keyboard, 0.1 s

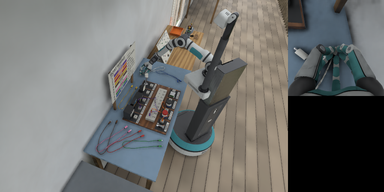R 32 1374 1540, -63 70 -35, -27 22 94, 18, tips 0 -16 147, 17 -5 147, 10 14 147, -9 14 147, -16 -6 146. Base. Camera 2196, 3 76 65, 100 -4 0

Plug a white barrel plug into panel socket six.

> x7 thumb 0 1 0 ring 0 1 0 little -2 -1 0
